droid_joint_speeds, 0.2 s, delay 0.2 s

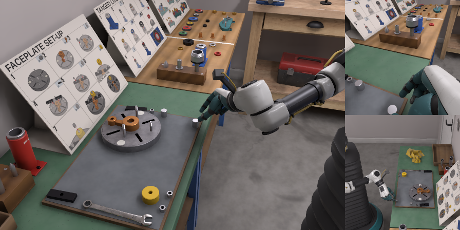R joints -34 39 119 -20 -83 151, 280 -497 65, 58 -22 -78, -36 -93 0, 17, tips 15 24 124, 15 69 125, 6 43 75, -10 40 66, -22 39 60. Torso joints 428. Base. Camera 520 268 633, -15 -80 -58, -98 19 0

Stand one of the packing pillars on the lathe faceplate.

[0.12, -0.11, -0.18, -0.06, 0.12, -0.06, 0.82, 0.000, 0.000, 0.000, 0.000, 0.000, 0.000, 0.000, 0.000, 0.000, 0.000, 0.000, 0.000, 0.000, 0.000, 0.000, 0.000, 0.000, 0.000, 0.00]
